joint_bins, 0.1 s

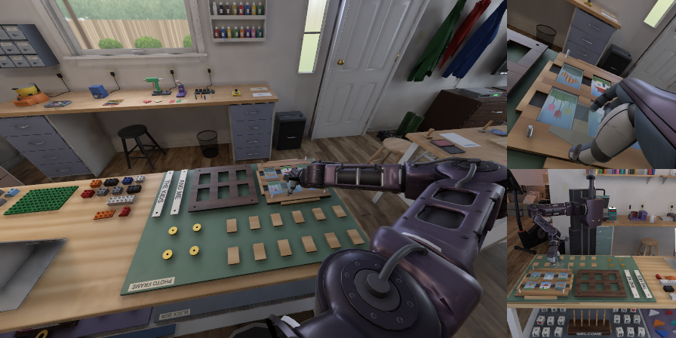R joints 76 102 -101 120 35 -46 97, 382 -450 78, 22 14 -97, 69 -72 5, 35, tips 12 6 105, 13 71 105, 5 37 57, -8 34 52, -18 34 46. Torso joints 634. Base. Camera 115 -57 564, 59 -48 -65, -63 -77 0

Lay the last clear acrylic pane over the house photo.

129 118 130 119 129 111 146 64 128 128 128 128 128 128 128 128 128 128 128 128 128 128 128 128 128 128 128
